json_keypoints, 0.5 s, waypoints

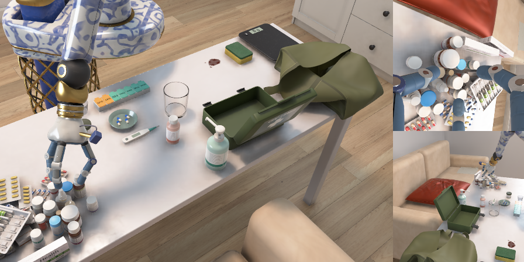R 125 -623 129, 2 -62 -78, -85 -42 32, 58, tips 0 -37 146, 32 18 147, -32 18 147. Camera 473 -1202 926, -6 71 -70, 99 14 6
{"arm": {"points": [123.1, -547.8, 222.6, 158.1, -606.6, 116.6, 91.7, -638.9, 141.1], "thumb": [0.0, -37.1, 146.3], "index": [31.8, 18.5, 146.6], "middle": [-31.8, 18.5, 146.6]}}

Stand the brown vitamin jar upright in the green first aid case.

{"arm": {"points": [140.1, -594.1, 180.4, 175.4, -652.9, 74.4, 108.8, -685.4, 99.1], "thumb": [0.0, -37.6, 145.6], "index": [32.1, 18.6, 146.7], "middle": [-32.1, 18.6, 146.7]}}
